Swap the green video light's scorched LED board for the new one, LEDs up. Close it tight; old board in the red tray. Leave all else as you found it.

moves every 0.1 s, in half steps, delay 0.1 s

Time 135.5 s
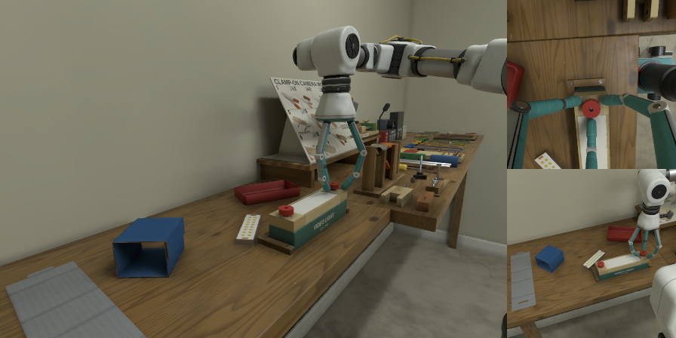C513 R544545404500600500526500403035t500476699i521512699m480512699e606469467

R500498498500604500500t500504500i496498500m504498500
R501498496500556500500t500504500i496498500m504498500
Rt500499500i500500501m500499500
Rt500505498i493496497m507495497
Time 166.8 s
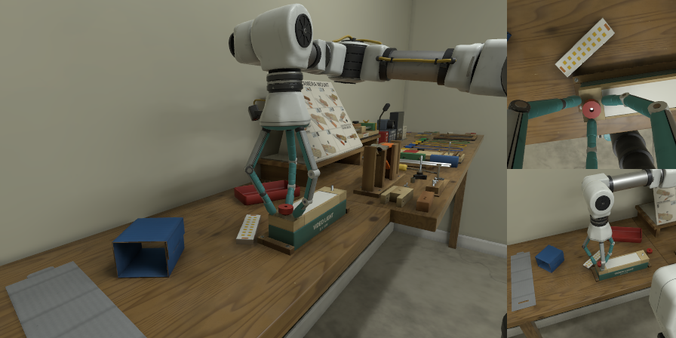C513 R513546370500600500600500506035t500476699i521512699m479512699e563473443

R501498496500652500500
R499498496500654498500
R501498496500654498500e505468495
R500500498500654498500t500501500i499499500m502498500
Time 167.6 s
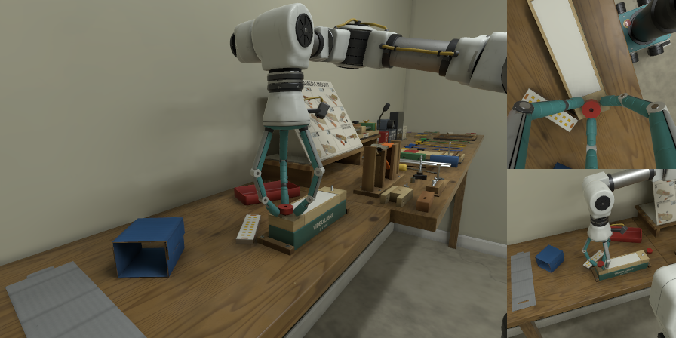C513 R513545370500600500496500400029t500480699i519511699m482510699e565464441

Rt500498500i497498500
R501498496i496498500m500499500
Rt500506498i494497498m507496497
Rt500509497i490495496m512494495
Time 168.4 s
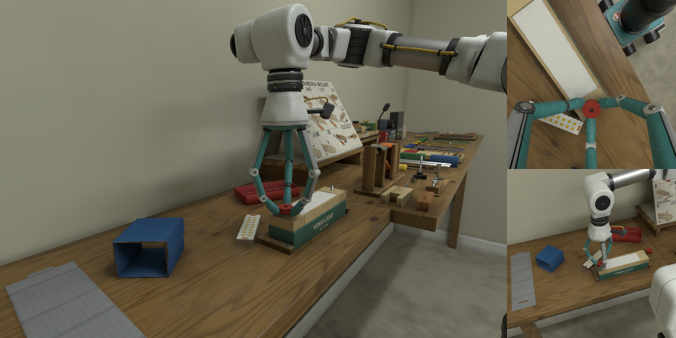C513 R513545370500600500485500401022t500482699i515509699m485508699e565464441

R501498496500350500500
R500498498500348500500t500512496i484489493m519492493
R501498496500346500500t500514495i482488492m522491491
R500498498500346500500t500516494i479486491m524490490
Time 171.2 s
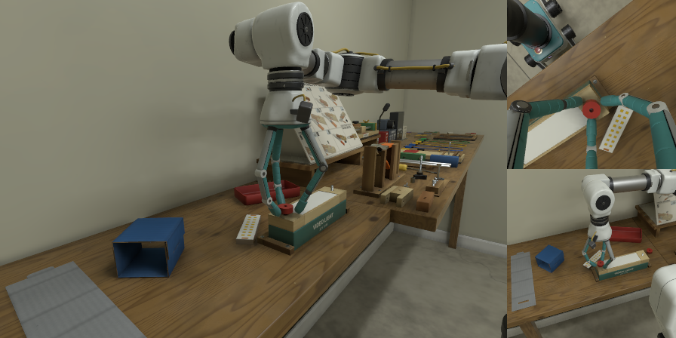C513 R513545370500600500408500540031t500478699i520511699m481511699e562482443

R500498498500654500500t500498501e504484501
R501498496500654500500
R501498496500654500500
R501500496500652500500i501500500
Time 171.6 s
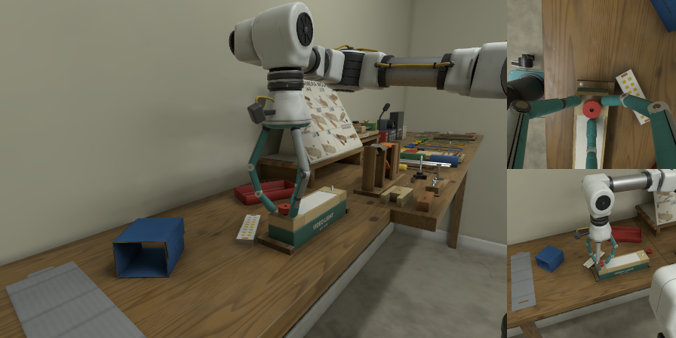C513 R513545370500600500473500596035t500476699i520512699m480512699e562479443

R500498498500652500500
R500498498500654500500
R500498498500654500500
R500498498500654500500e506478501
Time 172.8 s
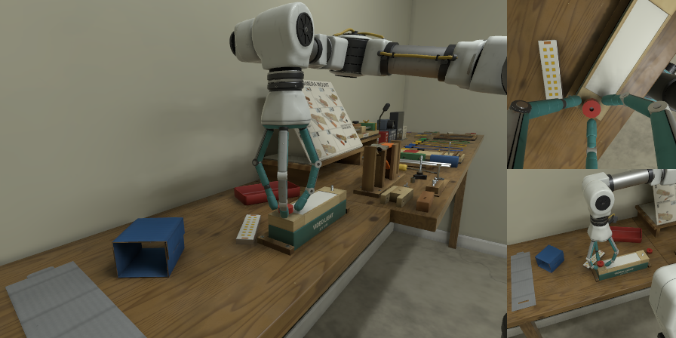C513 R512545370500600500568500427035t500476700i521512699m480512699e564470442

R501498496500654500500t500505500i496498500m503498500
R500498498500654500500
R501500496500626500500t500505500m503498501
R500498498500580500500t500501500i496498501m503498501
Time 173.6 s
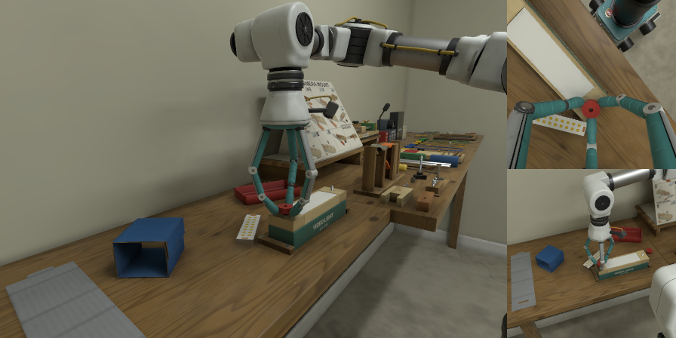C513 R513545370500600500462500407024t500482699i516509699m484509700e565463441

R500498498500492500500t500520493i477487490m524486489
R500498498500452500500m523486490
R500498498500404500500t500518494
R498498498500370500500i479486491
R498496498500356500500
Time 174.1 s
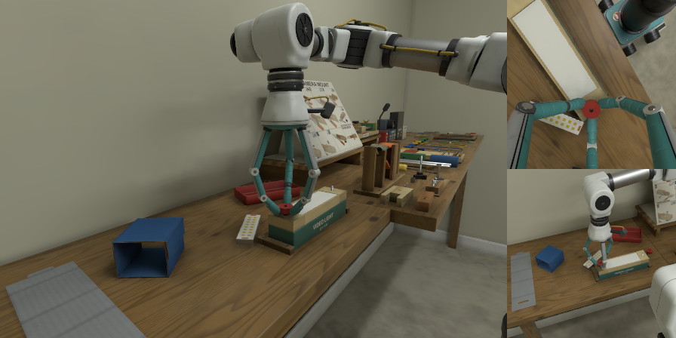C513 R513545370500600500484500401021t500483699i514509699m486509699e565465442

R498496498500352500500
R498496498500350500500
R498496498500350500500
R501498496500348502500
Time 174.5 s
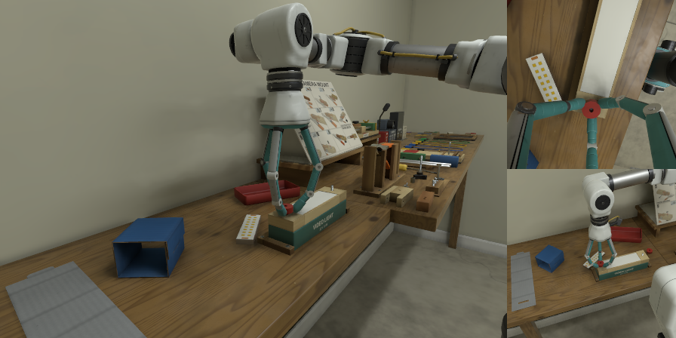C513 R513545370500600499563499423021t500484699i514509699m486509699e564470443

R501496496500350502500e499518504
R501496496500350502500
R501496496502350500500i479485490
R501496496502350500500
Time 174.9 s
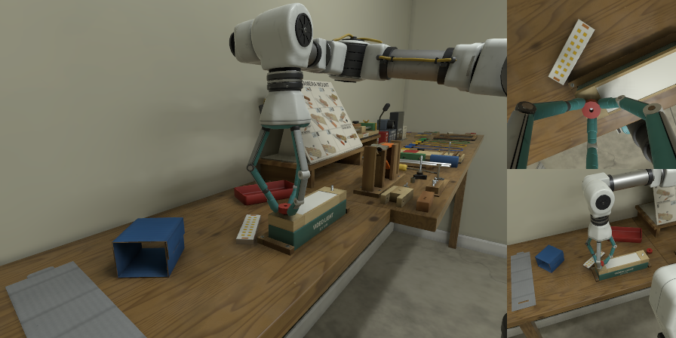C513 R513545370500600499600500499021t500484699i514509699m486509699e563473443

R501496496500350500500
R501496496500350500500
R501498496500348500500
R501496496500348500500
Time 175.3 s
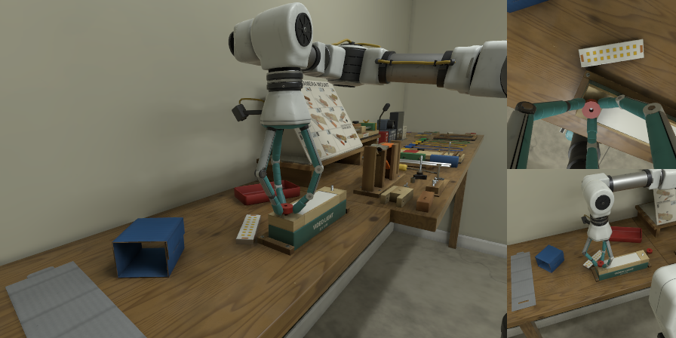C513 R513545370500600500565500576021t500483699i514509699m486509699e563477443

R500496498500350500500
R500496498500350500500
R500496498500350500500
R500496498500350500500e502508502
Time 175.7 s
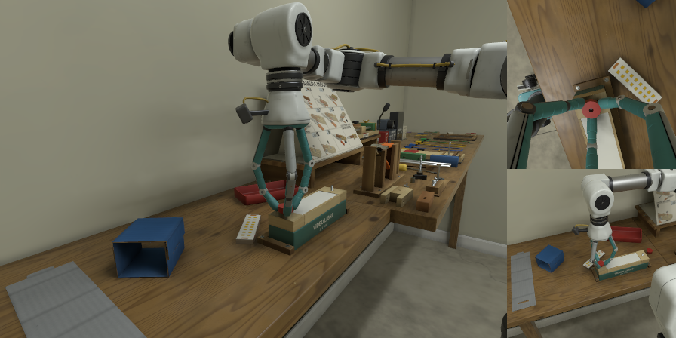C513 R512545370500600500495500600021t500483699i514509699m486509699e562480443

R500496498500350500500
R500496498500350500500
R500496498500350500500
R500496498500358500500
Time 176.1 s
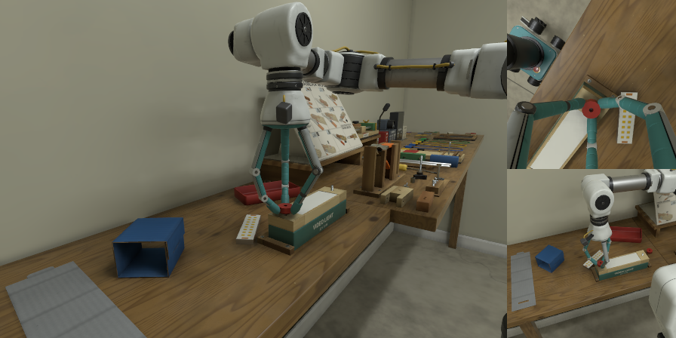C513 R512545370500600500420500560021t500483699i514509699m486509699e562481443

R500488498500398500500
R501482496500444500500
R501474496
R501470496
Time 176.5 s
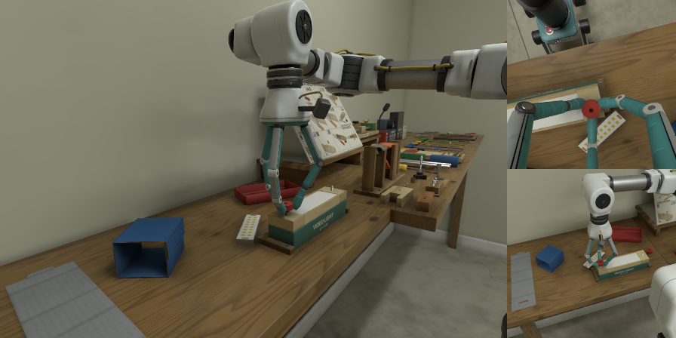C513 R512544370500600500401500489021t500483699i514509699m486509699e562482443

R501476496
hold
Rm521484490
hold
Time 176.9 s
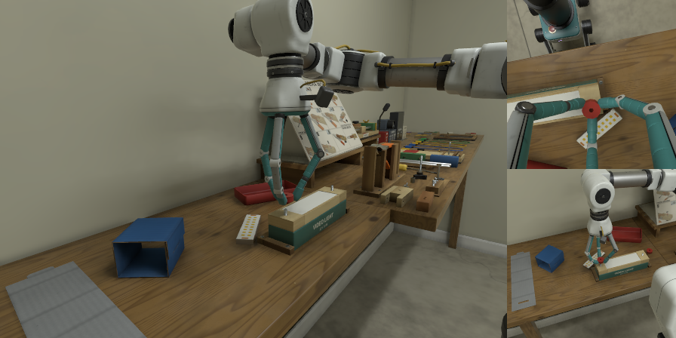C513 R513540370500600500401500486021t500483699i514509699m486509699e562480443

hold
R499482516500508500500
R496468540500518500500
R495468578500532500500
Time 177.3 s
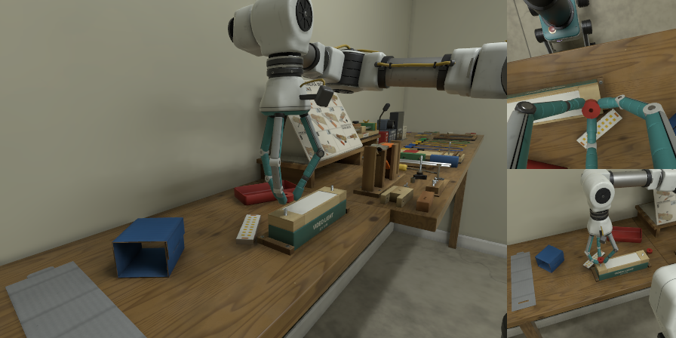C513 R513539370500600500401500487021t500483699i514509699m486509699e562480443

R495482611500542500500
R495506631500548500500
R494528635500550500500
R494556625502550500500
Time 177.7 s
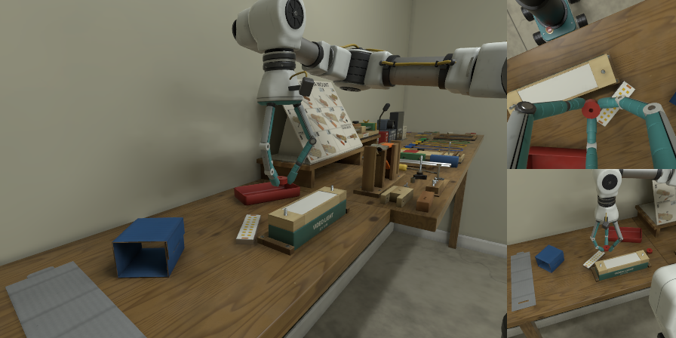C513 R511536387500600499400500509021t500483699i514509699m486509699e571479451

R495578607502550500500
R498592575502546498500
R497592546502538500500
R498580520502524500500i480485491m522485490
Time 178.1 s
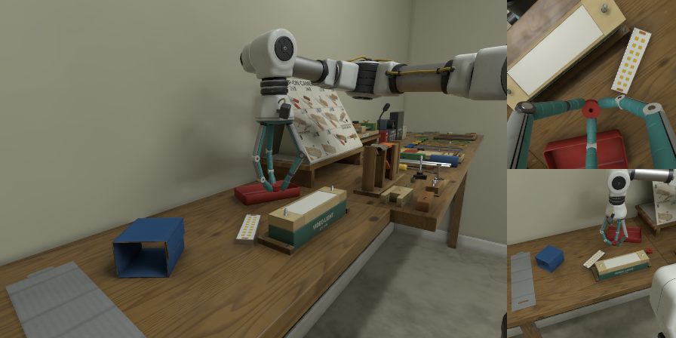C513 R511547406500600499407500537021t500483699i514509699m486509699e581485459

R499562506t500514496i485489494m517489493
R500538498500504500500t500505499i495496498m506496498
R501520496t500499500i500501500m499500500
R501508496t500499500i501501500
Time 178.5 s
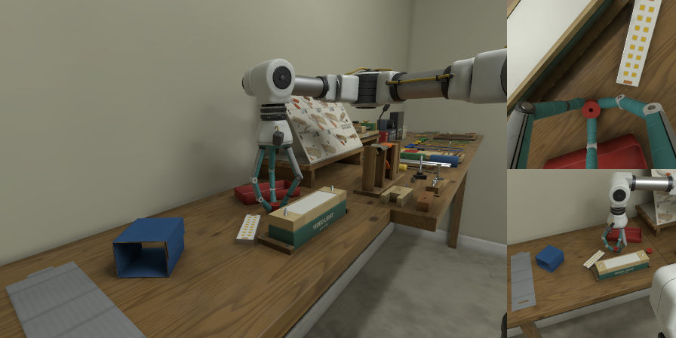C513 R510560409500600500412500547021t500483699i515509699m486509699e583491460

Rt500498500i501501500m498501500
Rt500498500i502501500m498501500
R500498498t500494500i505502500m495503500
Ri506503500m494503500
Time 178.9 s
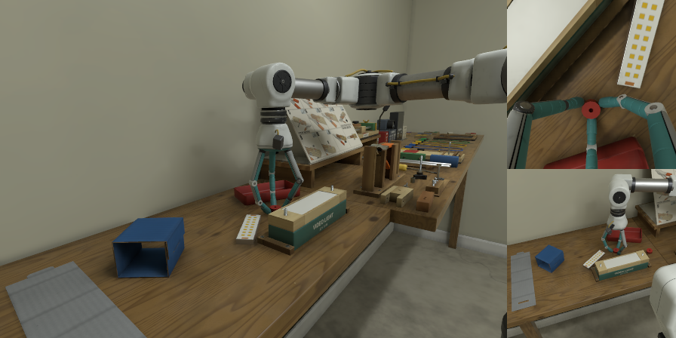C513 R510561409500600500412500547027t500480699i516510699m483510699e583492460

Rt500496500m494503500
Rt500498500
R500490498m499500500
R500474498
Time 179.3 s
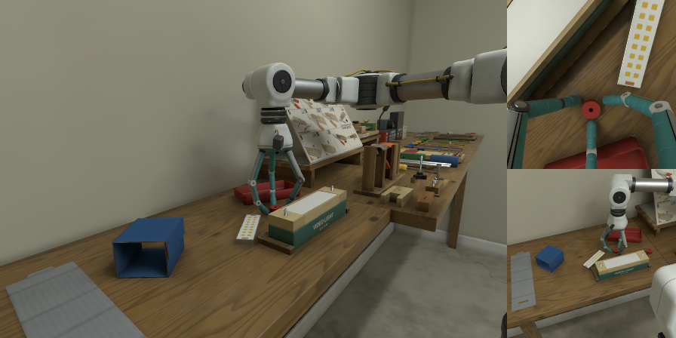C513 R510561409500600500412500547039t500475699i522513699m477513699e583492460

R501460496502502500500t500494500i506503500m495503500
R501452494502504500500t500488500i511506500m490506500
R504448491500508500500t500484500i514508500m486508500
R509444487500510500500t500483500i515509500m485508500e502468500
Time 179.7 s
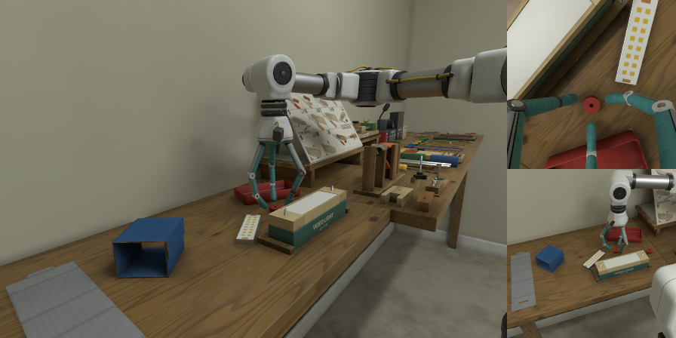C513 R511556409500600500412500548052t500467699i528516699m472516699e583489460

R514442480500512500500t500485500i514508500m487508500
R520442471500512500500
R526448460500512500500m496503500
R531458455500514500500
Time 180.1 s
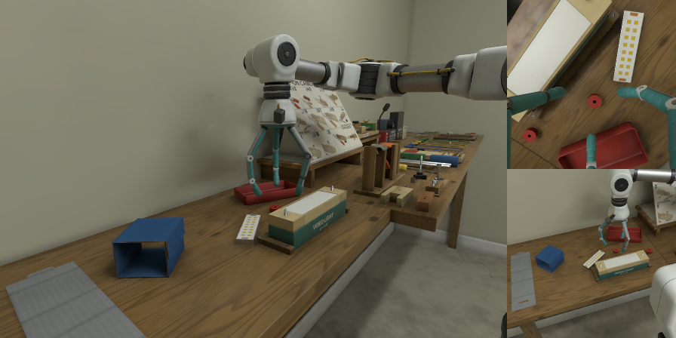C513 R513546407500600500415500553091t500448699i545526699m455526699e583484460

R536468452500514498500
R536478450500512498500
R534488452500510500500
R534496454500510500500
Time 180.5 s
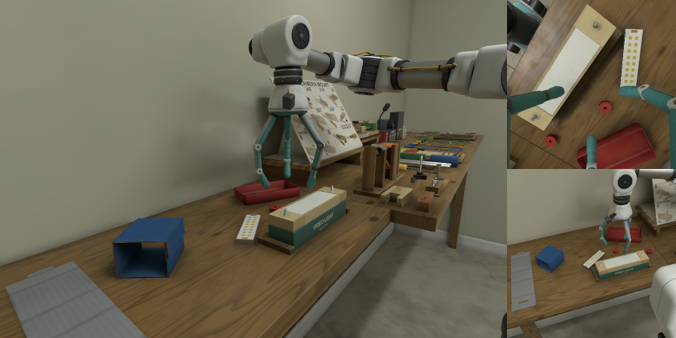C513 R518540399500600500420500560093t500447699i546527699m454527699e582481459

R530500459500510500500
R525504464500508500500
R520508469500506500500
R517514475500506500500
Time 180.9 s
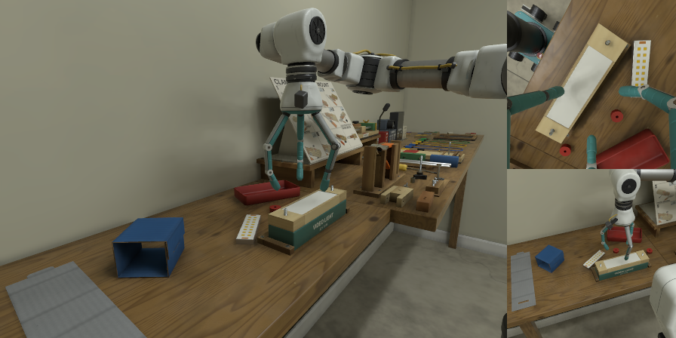C513 R523540393500600500423500564093t500447699i546527699m454527699e581480458

R514512480
hold
hold
hold
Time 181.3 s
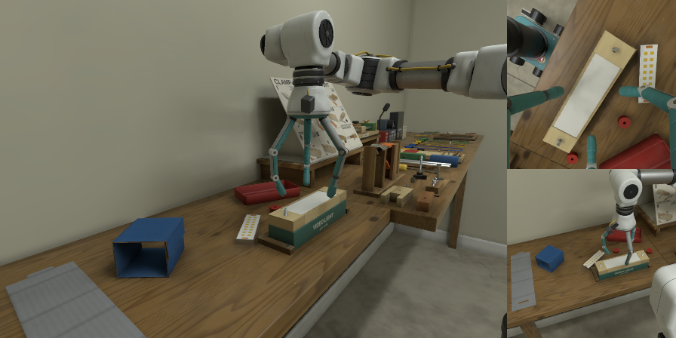C513 R526542389500600500425500566093t500447699i546527699m454527699e580481458

hold
R498518498
R498536498500502498500
R500546498
R500540498t500503500i497498500m502498500
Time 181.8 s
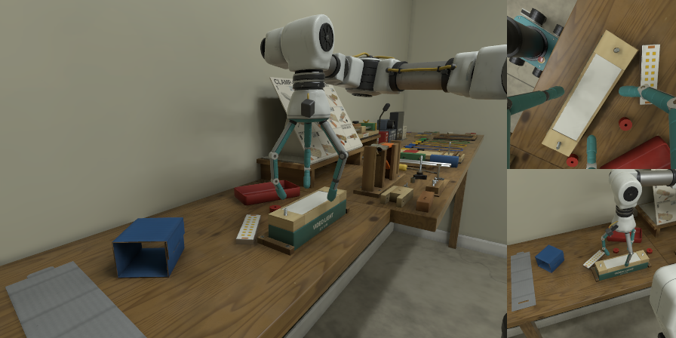C513 R526545389500600500425500566093t500447699i546527699m454527699e580483458

R501526496t500509500i492496500m507495500
Rt500512500i489494500m510494500
Rt500502500i498499500m503499500
Rt500506499i492495499m509495499
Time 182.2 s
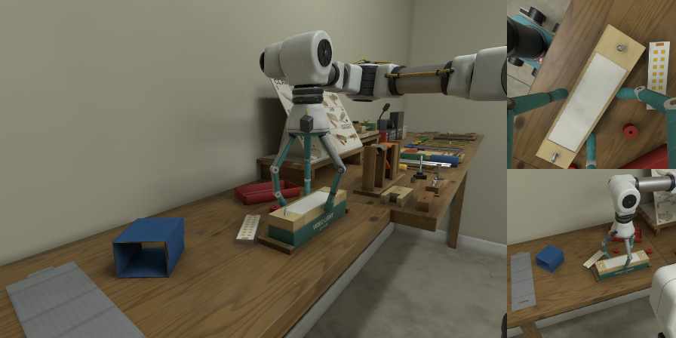C513 R526551389501600500425500567078t500455699i539523699m460523699e580486458

Rt500513498i485490498m515490498
Rt500519497i478487496m522487496
R500490498t500519497i484488497m516488497
R500482498t500523496i489486497m512486497
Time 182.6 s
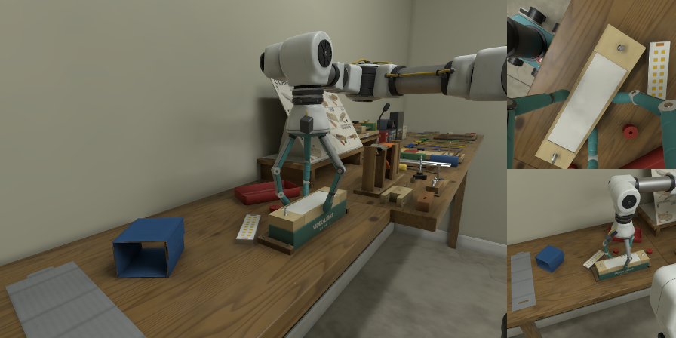C513 R526551389500600500425500567063t500457699i528521698m471521699e580486458

R500468498t500517498i498488499m501488499
R499458496t500513499i504490500m496490500
R499448496t500510499i506493500m494493500
R501446496t500509499i506495500m494495500
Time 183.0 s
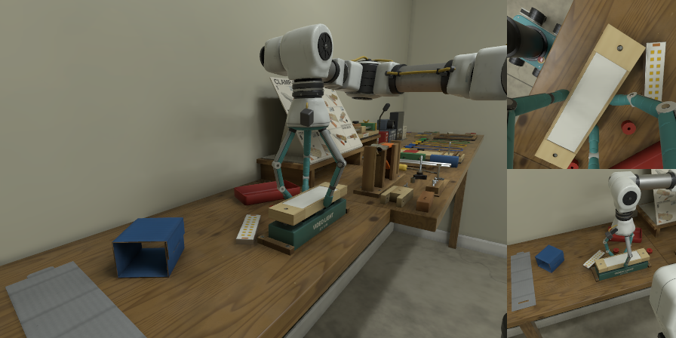C513 R526547389500600500425500567061t500456699i527520698m473520699e580484458

R501458496500500500500t500509499i506497500m494497500e504478501
Rt500511499i503494500m496494500e507484503
Rt500518498i497489499m502489499
Rt500523496i490484497m510484497
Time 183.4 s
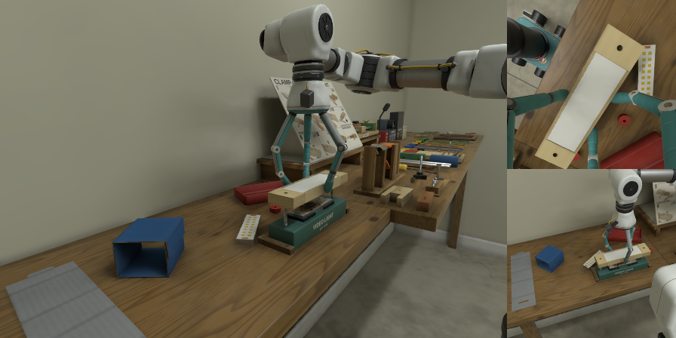C513 R526540389500600500425500567066t500456699i530520699m470520699e580480458

R500498498t500524496i490483497m511483497
Rt500520497i493484497m508485497
R497488493t500517497i497487498m502487498
R491470484t500516498i500489499m500489499
R473454462t500515498i500490499m500490499
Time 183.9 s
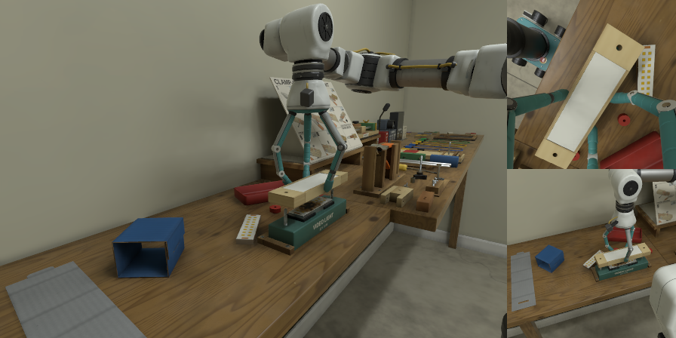C513 R526540389500600500425500567063t500456699i529519699m471519699e580480458

R450448435500502500500t500517498i498488499m502489499
R429454407t500519497i496487498m504487498
R414468387i496486498
R406486376500502500500m503487498
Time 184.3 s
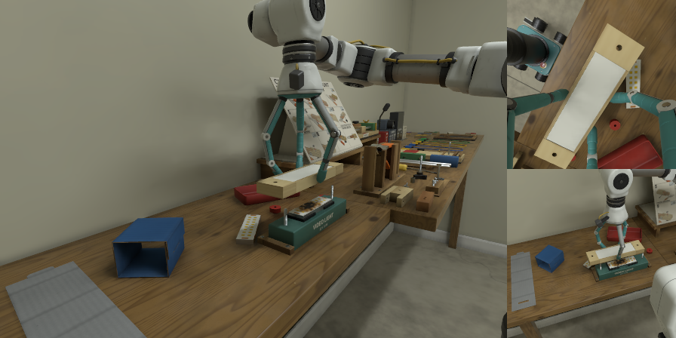C513 R519532381500600500426500567064t500455699i530519699m470519699e571475450

R403502373i497487498
R404520375500502502500
R406536378502502502500
R412558385
